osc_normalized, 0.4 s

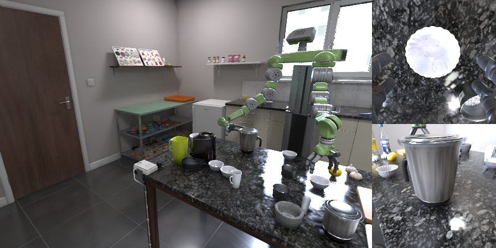R 495 -173 120, 18 98 -9, 98 -18 -1, 126, tips 18 -88 138, 18 88 138, -18 88 137, -18 -88 138. L 520 504 105, 0 0 -100, 89 -45 0, 106, tips 18 61 147, 18 -60 147, -18 -61 147, -18 61 147. Base. Camera 1585 983 628, -45 -85 -27, -88 47 -1

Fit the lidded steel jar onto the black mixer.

[0.017, 0.103, -0.030, 0.000, 0.000, 0.000, -1.00, 0.000, 0.000, 0.000, 0.000, 0.000, 0.000, 0.000, 0.000, 0.000, 0.000, 0.000, 0.000, 0.000, 0.000, 0.000, 0.000, 0.000, 0.000, -0.69, 0.000, 0.000, 0.000, 0.000, 0.000, 0.000, 0.000, 0.000, 0.000, 0.000, 0.000, 0.000, 0.000, 0.000, 0.000]
